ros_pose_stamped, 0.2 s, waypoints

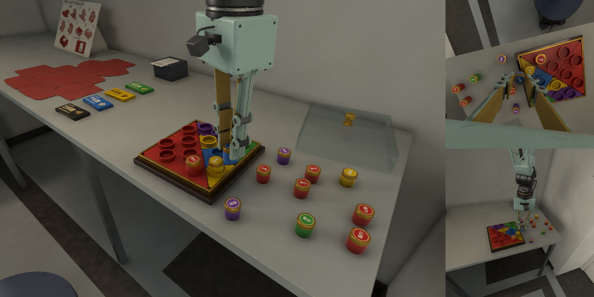R 564 -493 943, -1 -2 -100, 34 94 -2, 33. Base. Camera 203 -744 1236, 65 50 -57, 61 -79 1
pose: {position: {x: 0.5637, y: -0.4925, z: 0.9434}, orientation: {x: -0.174, y: -0.985, z: 0.010, w: 0.002}}
gripper: {position: 0.0327}
base: {forward: 0.0000, left: 0.0000, turn_left: 0.000}

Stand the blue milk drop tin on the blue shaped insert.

pose: {position: {x: 0.5956, y: -0.4426, z: 0.9355}, orientation: {x: -0.174, y: -0.985, z: 0.001, w: -0.001}}
gripper: {position: 0.0271}
base: {forward: -0.0003, left: 0.0001, turn_left: 0.000}
